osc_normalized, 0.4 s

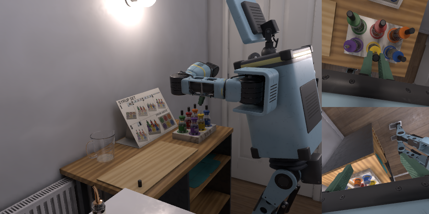R 313 -394 1095, 2 25 -97, -100 8 0, 110. L 441 -13 1076, 32 4 -95, 13 -99 1, 15. Base. Camera -429 1278 1470, 66 -71 -26, -74 -67 -5

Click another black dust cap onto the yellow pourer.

[0.000, 0.000, 0.000, 0.000, 0.000, 0.000, -1.00, 0.007, -0.031, -0.082, -0.005, 0.003, -0.012, 1.00, 0.000, 0.000, 0.000]
